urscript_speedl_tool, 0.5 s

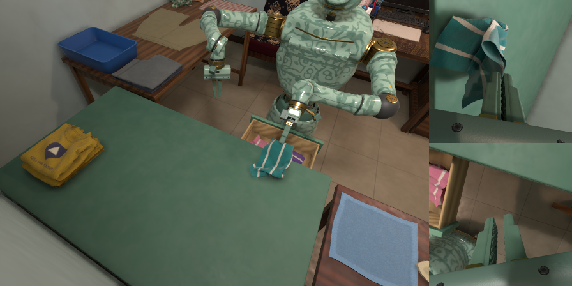R 34 651 831, 4 97 -26, -100 4 -2, 10. L 285 670 580, -36 65 -67, -32 -76 -57, 2. Base. Camera 1541, 3 77 64, 100 -3 0

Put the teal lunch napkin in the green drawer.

speedl(in_tool([0.000, 0.000, 0.000, 0.00, 0.00, 0.00]), a=5) # right
rq_move(231) # right
speedl(in_tool([0.001, 0.089, -0.054, 0.34, -0.01, 0.06]), a=5) # left
rq_move(255) # left
set_base([0.000, 0.000, 0.000])
